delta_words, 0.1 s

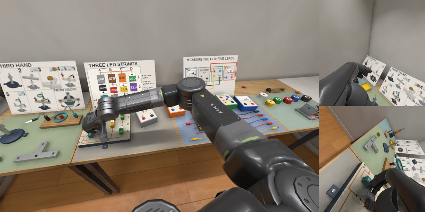R -288 490 339, -5 93 35, -99 0 -16, 13, tips 15 33 124, 24 60 125, 6 60 125, -10 42 56, -22 42 51. L -508 120 129, -13 60 79, 93 35 -11, 96, tips 15 12 123, 21 -106 124, 4 -106 125, -13 -107 122, -28 -104 102. Base. Head -25 40. Camera 560, 2 69 73, 100 -3 0

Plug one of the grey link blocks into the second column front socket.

R right 2 up 1 close 12t503522492i498490497m500489495r500501500l500500500 L right 0 B500500500 E501500
